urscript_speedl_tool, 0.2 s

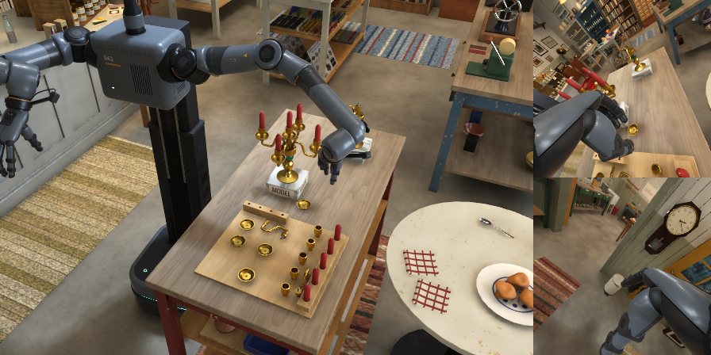R -657 779 1033, 0 100 0, -35 0 -94, 96, tips 17 -13 122, 29 106 123, 6 107 125, -18 107 121. L 205 953 1180, 0 100 1, 6 1 -100, 31, tips 17 -23 124, 26 -71 125, 6 -71 125, -13 -40 66. Base. Camera 1205, 0 63 78, 100 0 0

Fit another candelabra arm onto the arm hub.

speedl(in_tool([0.000, 0.000, 0.000, 0.00, 0.00, 0.00]), a=5) # right
rq_move(0) # right
set_thumb([0.000, 0.000, 0.000]) # right
set_index([0.000, 0.000, 0.000]) # right
set_middle([0.000, 0.000, 0.000]) # right
set_ring([0.000, 0.000, 0.000]) # right
speedl(in_tool([-0.177, 0.036, 0.182, 0.04, 0.03, -0.95]), a=5) # left
rq_move(173) # left
set_thumb([0.000, 0.000, 0.000]) # left
set_index([0.000, 0.000, 0.000]) # left
set_middle([0.000, 0.000, 0.000]) # left
set_ring([0.000, 0.000, 0.000]) # left
set_base([0.000, 0.000, 0.00])
